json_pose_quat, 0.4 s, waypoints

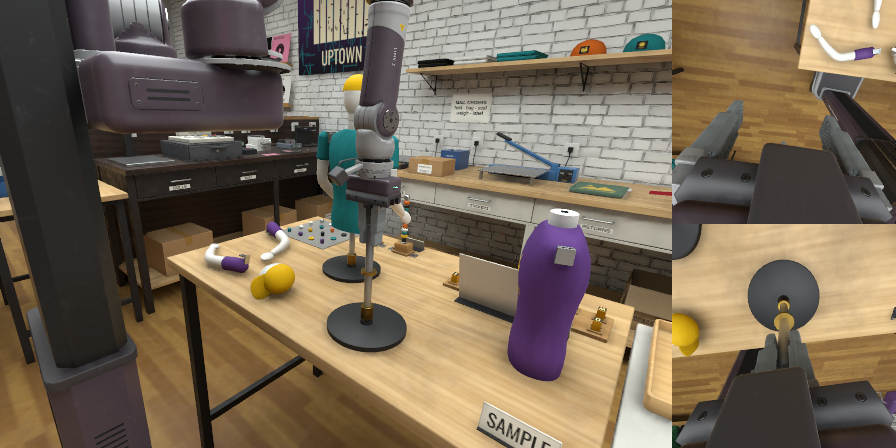R 316 -210 205, 0 0 -100, 11 -99 0, 16. L 174 529 465, 0 0 -100, 0 -100 0, 94. Base. Camera -197 -635 441, 67 68 -30, 72 -70 2
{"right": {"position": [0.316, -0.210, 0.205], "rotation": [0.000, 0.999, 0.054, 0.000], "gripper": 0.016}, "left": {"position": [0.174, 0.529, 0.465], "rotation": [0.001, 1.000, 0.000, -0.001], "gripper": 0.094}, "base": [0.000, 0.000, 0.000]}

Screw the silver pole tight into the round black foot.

{"right": {"position": [0.313, -0.210, 0.205], "rotation": [0.003, 0.910, -0.415, -0.009], "gripper": 0.000}, "left": {"position": [0.174, 0.529, 0.466]}}
